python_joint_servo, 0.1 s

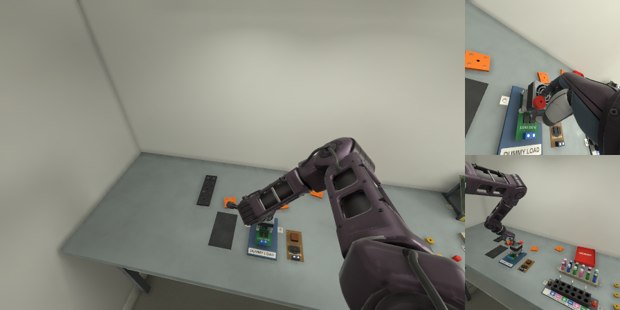R joints 80 43 -133 101 40 -72 146, 445 -285 107, -1 0 -100, 49 -87 -1, 18, tips 14 19 104, 13 61 105, 6 37 58, -9 35 51, -18 34 46. Torso joints 879. Base. Camera 128 -36 758, 69 -30 -66, -41 -91 0
arm.servo_j([1.404, 0.758, -2.323, 1.760, 0.692, -1.259, 2.550])
arm.gripper.move(0.018)
arm.move_thumb(0.014, 0.019, 0.104)
arm.move_index(0.013, 0.061, 0.105)
arm.move_middle(0.006, 0.037, 0.058)
arm.move_ring(-0.009, 0.035, 0.051)
arm.move_little(-0.018, 0.034, 0.046)
torso.move(0.879)
base.move(0.000, 0.000, 0.000)

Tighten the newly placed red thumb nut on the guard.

arm.servo_j([1.304, 0.962, -2.201, 1.841, 0.324, -1.040, 2.128])
arm.gripper.move(0.019)
arm.move_thumb(0.013, 0.018, 0.104)
arm.move_index(0.013, 0.062, 0.105)
arm.move_middle(0.006, 0.037, 0.061)
arm.move_ring(-0.009, 0.035, 0.052)
